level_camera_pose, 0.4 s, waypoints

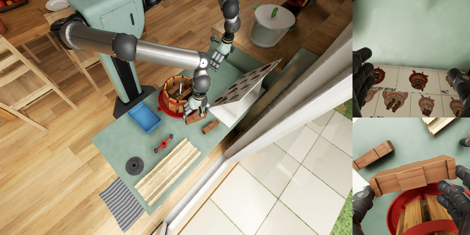R 117 753 406, 2 100 -8, -98 1 -20, 89, tips 0 -61 145, 23 65 146, 0 46 147, -23 46 147. L 279 718 746, 0 100 0, 70 0 72, 108, tips 0 64 145, 23 -62 146, 0 -62 147, -23 -62 146. Base. Camera 912, 2 89 45, 100 -2 0
R529688352502600492402501480089t500500500i500500500m500500500r500500500 L570680437500600500570500572108t500500500i500500500m500500500r500500500 B500500500

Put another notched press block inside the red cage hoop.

R520666366497600491407500536075t500510501i500485502 L570679437500600500570500572108
